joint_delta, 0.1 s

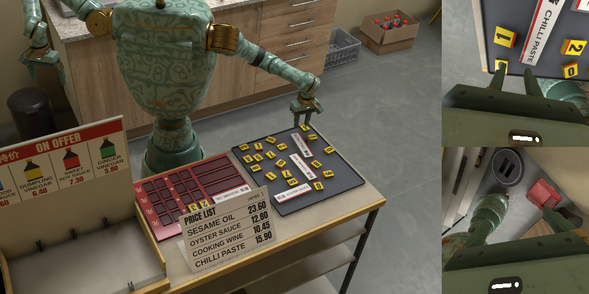R joints 22 125 -21 138 -89 77 -170, 273 -388 1100, 0 0 -100, 0 -100 0, 110. L joints -46 13 70 111 92 -117 21, -8 578 858, 0 0 -100, 54 -84 0, 38. Torso joints 369. Base. Camera 1574 554 2140, -72 -15 -68, -22 97 3

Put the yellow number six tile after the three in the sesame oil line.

R500501501500501501499500 L503491531451485519470500 B500500500
